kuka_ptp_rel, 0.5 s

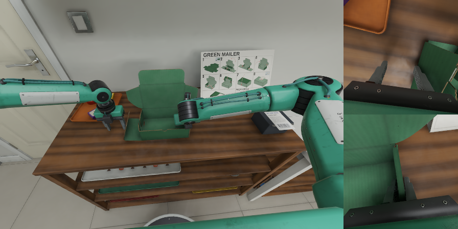R joints 90 33 -105 117 52 -83 89, 575 -117 23, 51 -12 -85, 0 -99 14, 17. L joints 107 43 -121 106 98 -68 58, 567 229 28, 0 -2 -100, 1 -100 2, 62. Torso joints 533. Base. Head -5 45. Camera 134 -5 527, 71 -6 -71, -8 -100 0

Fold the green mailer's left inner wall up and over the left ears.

R: PTP_REL {A1 -0.05, A2 -0.04, A3 0.00, A4 -0.20, A5 0.04, A6 0.11, A7 -0.12}
R: GRIP(15.0)
L: PTP_REL {A1 4.65, A2 0.26, A3 0.59, A4 8.55, A5 -12.32, A6 6.81, A7 13.43}
L: GRIP(63.9)
